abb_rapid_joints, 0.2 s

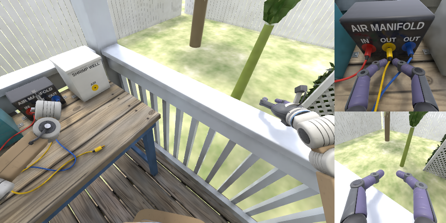R joints 15 17 -3 113 -16 -60 119, 566 -308 986, 91 0 -42, 0 -100 1, 27, tips 0 -22 146, 0 22 147. L joints 13 37 -12 85 36 -66 128, 462 638 872, 43 71 -56, 86 -51 1, 10, tips 0 13 146, 0 -14 147. Torso joints 512. Base. Head 10 48. Camera 97 15 1379, 66 11 -75, 17 -99 0
T_ROB_R: MoveAbsJ [15.3,16.8,-3.1,113.2,-16.1,-60.0,118.8], vmax, fine, tool0;
T_ROB_R: g_MoveTo 27.2;
T_ROB_R: Set_thumb [0.0,-22.3,146.0];
T_ROB_R: Set_index [0.0,21.5,146.6];
T_ROB_L: MoveAbsJ [12.8,37.3,-12.4,85.4,35.7,-65.6,127.8], vmax, fine, tool0;
T_ROB_L: g_MoveTo 10.2;
T_ROB_L: Set_thumb [0.0,12.7,146.0];
T_ROB_L: Set_index [0.0,-14.1,146.9];
Set_torso [511.5];
Set_base [0.0,0.0,0.0];
Set_head [9.9,48.1];

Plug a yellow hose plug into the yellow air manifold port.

T_ROB_R: g_MoveTo 27.4;
T_ROB_R: Set_thumb [0.0,-22.3,146.6];
T_ROB_R: Set_index [0.0,21.3,146.6];
T_ROB_L: g_MoveTo 0.0;
T_ROB_L: Set_thumb [0.0,9.7,146.0];
T_ROB_L: Set_index [0.0,-9.1,147.0];
